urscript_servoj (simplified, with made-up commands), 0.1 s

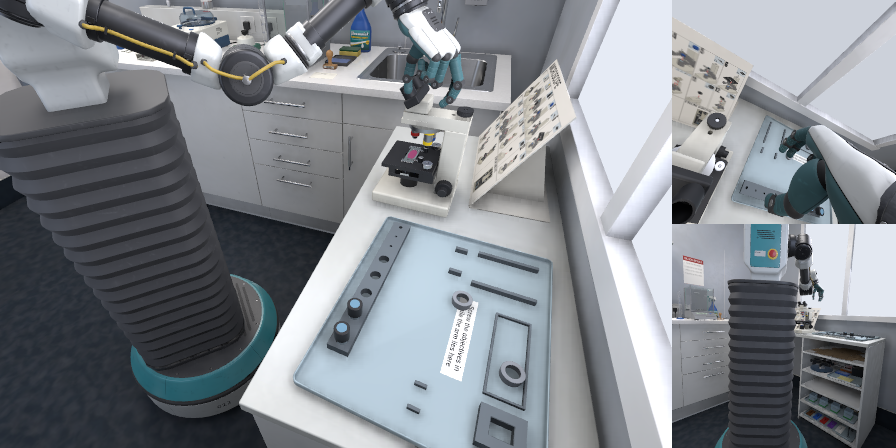R joints 56 12 68 -17 -103 44, 598 -406 1145, -4 9 -99, 49 -86 -10, 61, tips 15 9 125, 24 84 126, 7 85 125, -10 41 65, -21 39 58. Torso joints 448. Base. Camera 181 -937 1382, 30 70 -65, 91 -41 -3
servoj([0.9776, 0.2170, 1.1854, -0.3018, -1.8001, 0.7714])
rq_move(94)
set_thumb([0.015, 0.009, 0.125])
set_index([0.024, 0.084, 0.126])
set_middle([0.007, 0.085, 0.125])
set_ring([-0.010, 0.041, 0.065])
set_little([-0.021, 0.039, 0.058])
set_torso([0.448])
set_base([0.000, 0.000, 0.0000])

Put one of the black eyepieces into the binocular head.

servoj([0.8382, 0.3401, 1.3472, -0.2280, -1.8540, 0.8288])
rq_move(95)
set_ring([-0.010, 0.040, 0.066])
set_base([0.000, 0.000, 0.0001])
